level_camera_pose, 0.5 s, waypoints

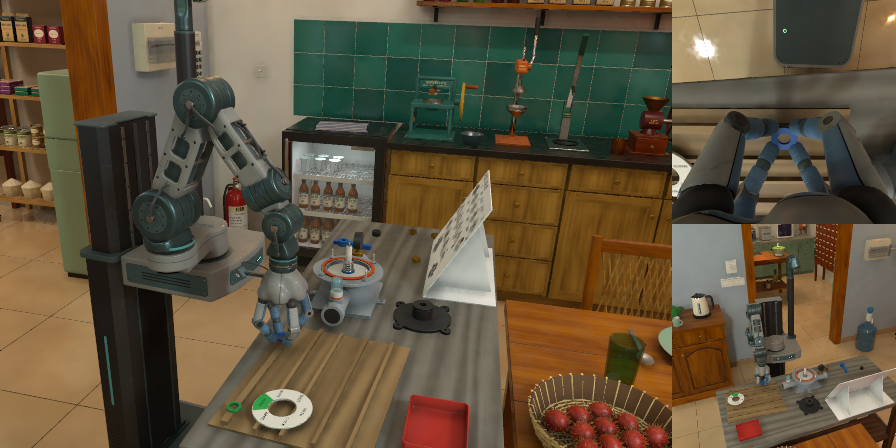R -96 662 1119, 0 100 0, 89 0 46, 27, tips 0 -22 156, 23 0 156, 0 23 156, -23 0 157. Base. Camera 705, 1 34 94, 100 -3 0
R476666530500600500589500546027t500500500i500500500m500500500r500500500 B500500500

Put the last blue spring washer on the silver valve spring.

R476657531500600500589500546012t500512495i481500491m500481491r519500491
